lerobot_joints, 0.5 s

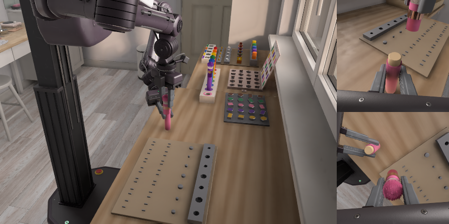R joints 94 31 -110 112 -72 -4 110, 399 -102 167, 0 -1 -100, 86 -51 0, 29. L joints 51 40 -123 103 33 -12 -129, 385 -29 70, 51 -75 -42, -83 -56 0, 22. Torso joints 793. Base. Camera 626 -1067 692, -19 85 -50, 98 22 0
{"right_j1.pos": 93.6, "right_j2.pos": 31.2, "right_j3.pos": -110.5, "right_j4.pos": 111.8, "right_j5.pos": -71.8, "right_j6.pos": -4.1, "right_j7.pos": 110.2, "right_grip.pos": 26, "left_j1.pos": 51.1, "left_j2.pos": 39.7, "left_j3.pos": -122.8, "left_j4.pos": 103.0, "left_j5.pos": 33.2, "left_j6.pos": -12.5, "left_j7.pos": -128.7, "left_grip.pos": 20, "t1.pos": 793.3, "forward.pos": 0.0, "left.pos": 0.0, "turn_left.pos": 0.0}

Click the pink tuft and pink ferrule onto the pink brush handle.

{"right_j1.pos": 94.5, "right_j2.pos": 17.4, "right_j3.pos": -111.2, "right_j4.pos": 107.1, "right_j5.pos": -70.0, "right_j6.pos": -1.2, "right_j7.pos": 119.5, "right_grip.pos": 0, "left_j1.pos": 50.6, "left_j2.pos": 39.5, "left_j3.pos": -122.6, "left_j4.pos": 102.3, "left_j5.pos": 33.3, "left_j6.pos": -12.2, "left_j7.pos": -128.7, "left_grip.pos": 1, "t1.pos": 796.8, "forward.pos": -0.1, "left.pos": 0.0, "turn_left.pos": 0.0}
